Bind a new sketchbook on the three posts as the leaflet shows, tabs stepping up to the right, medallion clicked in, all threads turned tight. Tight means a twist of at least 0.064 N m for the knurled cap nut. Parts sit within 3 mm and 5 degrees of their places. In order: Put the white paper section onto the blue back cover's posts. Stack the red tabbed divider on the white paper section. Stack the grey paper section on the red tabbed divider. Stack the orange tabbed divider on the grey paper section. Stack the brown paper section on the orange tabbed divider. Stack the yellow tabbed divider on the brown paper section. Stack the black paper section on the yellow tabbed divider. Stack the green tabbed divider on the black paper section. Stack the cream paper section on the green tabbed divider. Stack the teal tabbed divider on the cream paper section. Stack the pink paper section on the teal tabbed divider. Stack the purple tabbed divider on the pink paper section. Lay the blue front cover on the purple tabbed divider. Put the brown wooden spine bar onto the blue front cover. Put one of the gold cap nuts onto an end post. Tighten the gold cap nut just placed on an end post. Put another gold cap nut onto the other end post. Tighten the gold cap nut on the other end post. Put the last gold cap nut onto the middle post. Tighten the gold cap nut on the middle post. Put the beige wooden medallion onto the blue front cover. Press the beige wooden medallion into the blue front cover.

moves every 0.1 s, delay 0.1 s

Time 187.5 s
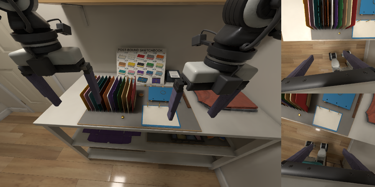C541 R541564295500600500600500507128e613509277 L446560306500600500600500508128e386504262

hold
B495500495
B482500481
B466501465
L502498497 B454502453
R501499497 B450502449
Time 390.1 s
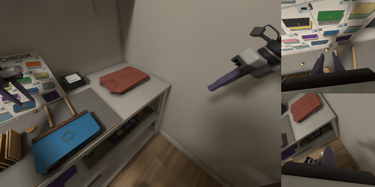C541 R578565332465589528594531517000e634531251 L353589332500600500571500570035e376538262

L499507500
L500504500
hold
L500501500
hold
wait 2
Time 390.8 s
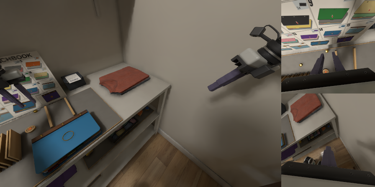C541 R578565332465589528594531517000e634531251 L353591332500600500571500571035e376539262

L497519500
L494536499500500499500
L495535499
L498523500
L500513500
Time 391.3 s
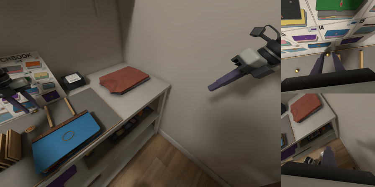C541 R578565332465589528594531517000e634531251 L352605332501600500571500571035e376544261

L501507501
hold
L500501500
L500500500500500500465
hold
hold
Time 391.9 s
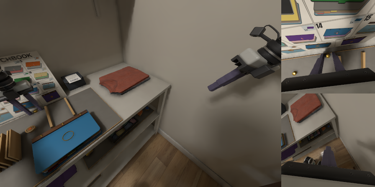C541 R578565332465589528594531517000e634531251 L352606332500600500571500571032e376545261

L500500500
hold
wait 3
L500493500
L500484500
L500475500
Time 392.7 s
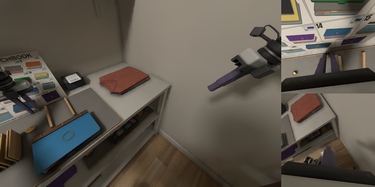C541 R578565332465589528594531517000e634531251 L352604332500600500571500571016e376544261

L501469499e500486500
L509469496501501500500e494487490
L518472492503501500500
L528477488505501499500
L536480487505502497500
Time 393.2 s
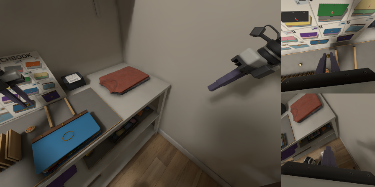C541 R577565332465589528594531517000e634531251 L357589330500600504572497570016e371539254

L543484487505502496500
L548488487505501495500
L552492488504501494500
L554494490503501494500
L555497493501500494500
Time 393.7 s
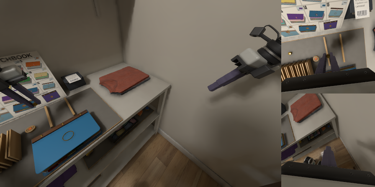C541 R578565332465589528594531517000e634531251 L382582323506599514573486567016e367540243

L556499494500499495500e502500506
L555500496498499497500e506500516
L553500497497499500500e509500523
L550501498495499502500
L544500498494499504500
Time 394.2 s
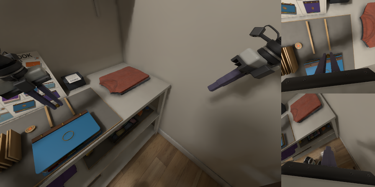C541 R578565332465589528594531517000e634531251 L411581320509599511571486569016e371540253

L534500498492499506500e519493534
L524501499492499506500e519489530
L513505500495499504500e510492515
Re500498499 L504509500e502496502
L500509499e498498497
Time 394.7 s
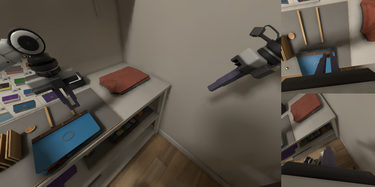C541 R577566332465589528594531517000e634531251 L425584320500600500570500571016e378537265

L500506500e498498497
Le500497500
L500501500
hold
L499501500
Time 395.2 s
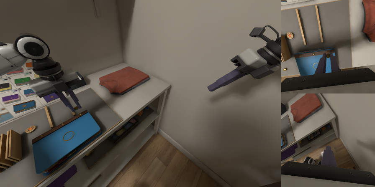C541 R577565332465589528594531517000e635531251 L425586319500600500570500571016e378537264

hold
hold
hold
L501511500
L501520500
L500519500
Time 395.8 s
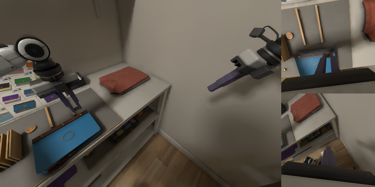C541 R577565332465589528594531517000e634531251 L425589320500600500570500571016e377539264

L500513501
L500508500
L500505500
L500503500
L500503500
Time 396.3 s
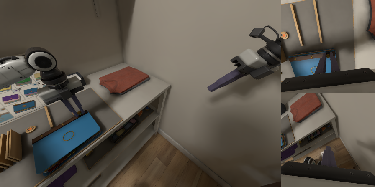C541 R578565332465589528594531517000e635531251 L425595320500600500570500571016e377540263

hold
hold
L500500500500523500500
L500500500500545500500
L500500500500553500500
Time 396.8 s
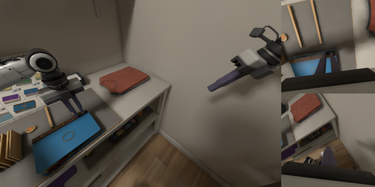C541 R578565332465589528594531517000e634531251 L425595320500600500585500553016e377541263

L500500500500553500500e499497499
L500500500500553501500
L500500500500554501500
L499500500500554500500
L499500500500554500500
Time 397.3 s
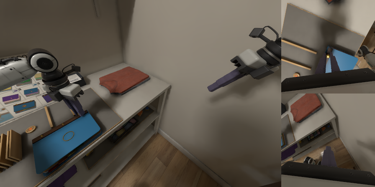C541 R577566332465589528594531517000e635531251 L425595320500600500590500456016e377541263

L499500500500554500500
L499500500500554500500e498497498
L499500500501553500500
L499500500501553500500
L499500500500554500500
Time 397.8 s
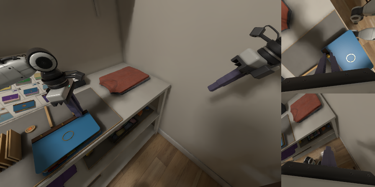C541 R578565332465589528594531517000e634531251 L425595320500600500510500400016e377540263

L499500501500554501500
L499500501501554501500e500499500
L500500501501554500500
L500500501500554500500
L500500501500554500500
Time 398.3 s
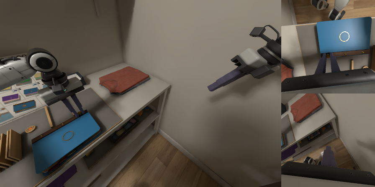C541 R577565332465589528594531517000e634531251 L425595320500600500420500440016e377540264

L500500501501553500500e499496499
L500500501501553500500
L500500501500554500500
L501500501500551500500
L501500501500531500500
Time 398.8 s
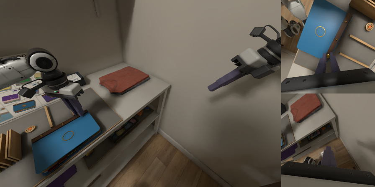C541 R578565332465589528594531517000e634531251 L425595319500600500407500536016e377540263

L501500501500511499500
hold
hold
L501498501
L501497501
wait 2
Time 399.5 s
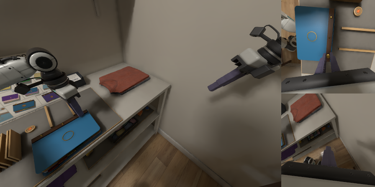C541 R578565332465589528594531517000e635531251 L425595320500600500415500553016e377540263

L501497501
hold
hold
hold
L500499500
L500500500
L500500500
hold
hold
L501500500500500500511
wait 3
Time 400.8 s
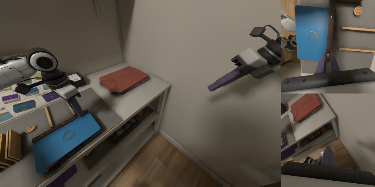C541 R578565332465589528594531517000e635531251 L425595320500600500415500552016e377540264

hold
hold
L499500499500488500500
L499500499500466500500
L499500500500450500500e499497499
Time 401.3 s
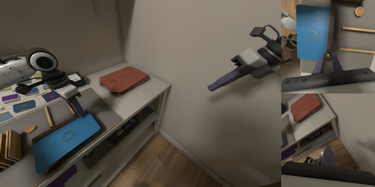C541 R578565332465589528594531517000e634531251 L425595320500600500408500540027e377540263

L500500500500445500500
L500500500500445500500
L500501500500445500500
L500500500500445500500
L500500500500445500500
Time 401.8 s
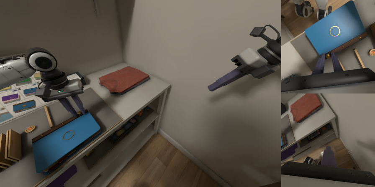C541 R578565332465589528594531517000e634531251 L425595320500600500419500442027e377540263

L500500500500445500500e499497499
L500500500500445500500
L500499500500445500500
L500500500499445500500
L500500500499445500500
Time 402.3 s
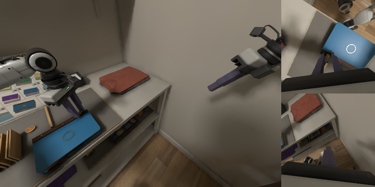C541 R577565332465589528594531517000e634531251 L425595320500600500510500400027e377540263

L500500500500445500500e499498499
L500500500500445500500
L500500500500445500500
L500501500500445500500
L500500500500445500500
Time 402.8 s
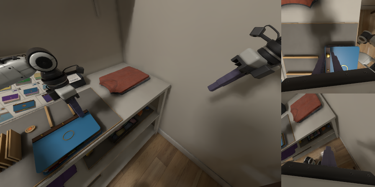C541 R578565332465589528594531517000e634531251 L425595320500600500591500458027e377540263

L500499500500445500500e499497499
L500500500500445500500
L500500500500444499500
L500501500500444499500
L500500500500445500500
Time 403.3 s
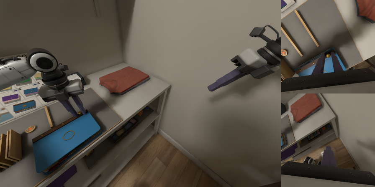C541 R577565332465589528594531517000e634531251 L425595320500600500581500558027e377540263

L500500500500445500500e499498499
L500500500500445500500
L500499500500445500500
L501500500500445500500
L500500500500445500500e499498499
